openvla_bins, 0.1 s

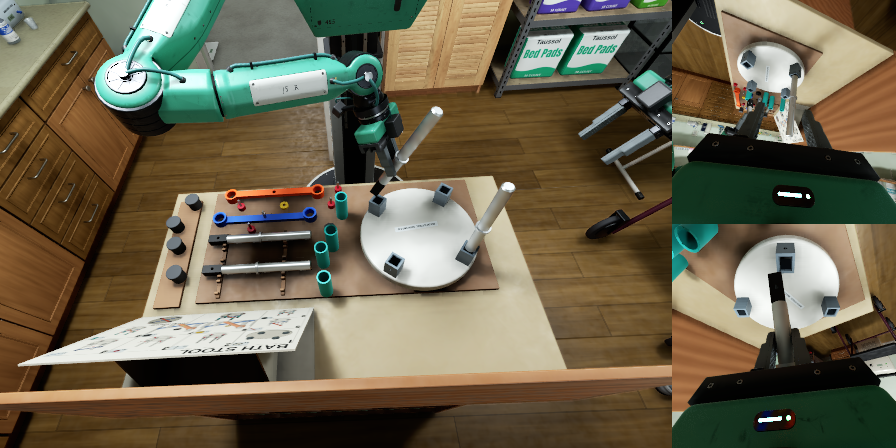R 125 -126 714, 40 72 57, 48 -70 53, 22. L 485 -146 602, -59 55 59, 22 81 -54, 56. Base. Camera 766, -5 -54 -84

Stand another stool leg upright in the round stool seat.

151 121 131 124 143 125 0 128 128 128 128 128 128 130 128 128 128
